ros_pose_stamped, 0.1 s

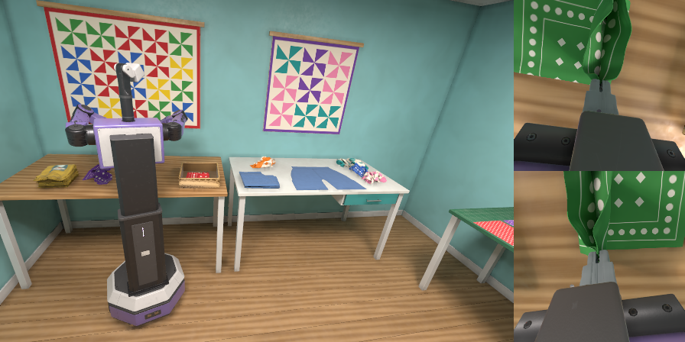R 478 -113 127, -22 1 -98, 21 98 -4, 3. L 340 -72 131, 31 -14 -94, -33 -94 3, 2. Base. Camera -1500 77 881, 78 -48 -39, -49 -87 9
right_pose: {position: {x: 0.4783, y: -0.1125, z: 0.1271}, orientation: {x: -0.108, y: -0.988, z: 0.008, w: 0.108}}
right_gripper: {position: 0.0028}
left_pose: {position: {x: 0.3402, y: -0.0716, z: 0.1312}, orientation: {x: 0.971, y: -0.164, z: 0.169, w: 0.044}}
left_gripper: {position: 0.0019}
base: {forward: 0.0000, left: 0.0000, turn_left: 0.000}

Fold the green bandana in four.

right_pose: {position: {x: 0.4707, y: -0.1365, z: 0.1268}, orientation: {x: -0.135, y: -0.985, z: 0.005, w: 0.109}}
right_gripper: {position: 0.0061}
left_pose: {position: {x: 0.3340, y: -0.0887, z: 0.1309}, orientation: {x: 0.967, y: -0.189, z: 0.165, w: 0.052}}
left_gripper: {position: 0.0000}
base: {forward: 0.0012, left: 0.0000, turn_left: 0.035}
